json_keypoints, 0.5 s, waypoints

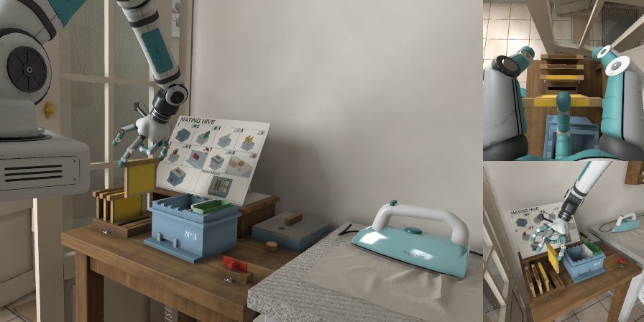R 485 428 1048, -16 56 -82, 76 -46 -46, 104, tips 0 -80 147, 76 -24 147, 49 64 147, 12 -16 109, -82 -28 146. Base. Camera -25 -698 1227, 63 76 -15, 77 -63 5
{"arm": {"points": [504.8, 361.1, 1146.3, 438.3, 456.0, 1077.0, 532.7, 399.4, 1019.8], "thumb": [0.0, -80.4, 146.8], "index": [75.7, -24.5, 146.6], "middle": [48.5, 63.6, 146.9], "ring": [11.6, -15.8, 109.0], "little": [-81.5, -28.3, 146.0]}, "base": [0.0, 0.0, 0.000]}

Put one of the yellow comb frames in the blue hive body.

{"arm": {"points": [556.0, 255.3, 1187.1, 494.6, 347.1, 1115.2, 576.6, 297.2, 1063.9], "thumb": [0.0, -81.0, 146.7], "index": [75.8, -24.5, 146.5], "middle": [38.7, 55.4, 149.0], "ring": [11.6, -15.9, 109.5], "little": [-70.2, -22.3, 149.1]}, "base": [0.0, 0.2, 0.000]}
